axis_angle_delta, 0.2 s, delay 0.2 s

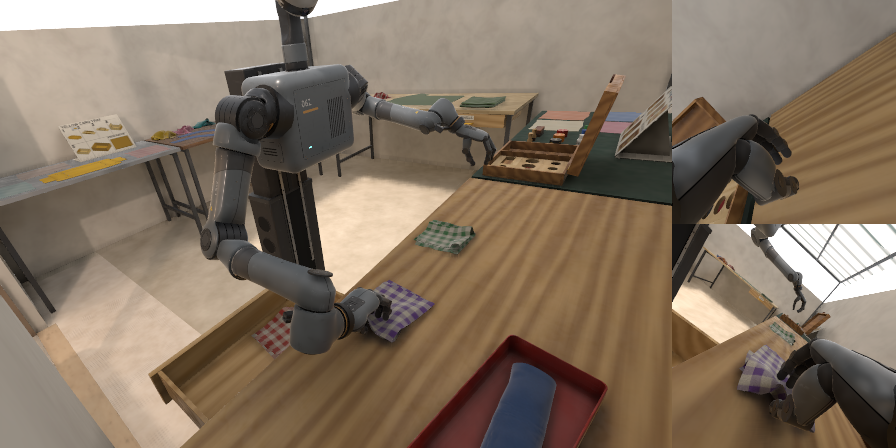R 415 -266 828, 2 41 -91, 2 91 41, 29, tips 17 25 123, 26 71 125, 6 69 124, -15 70 122. L 410 472 963, 21 3 -98, -96 -19 -21, 28, tips 17 -25 124, 26 -69 125, 6 -69 125, -15 -69 121. Base. Camera 749 -716 1379, -58 66 -47, 78 61 -11

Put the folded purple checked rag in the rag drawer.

right position: 0.0 -0.4 0.2; rotation: -1.00 0.07 0.00 6.2; gripper: 4.0; thumb: 0.0 -0.6 0.0; index: 0.0 0.4 0.0; middle: 0.0 0.6 0.0; ring: -0.1 0.5 -0.1
left position: 0.0 0.0 0.0; gripper: 2.8; thumb: 0.0 0.0 0.0; index: 0.0 0.0 0.0; middle: 0.0 0.0 0.0; ring: 0.0 0.0 0.0
base: 0.0 0.0 0.0
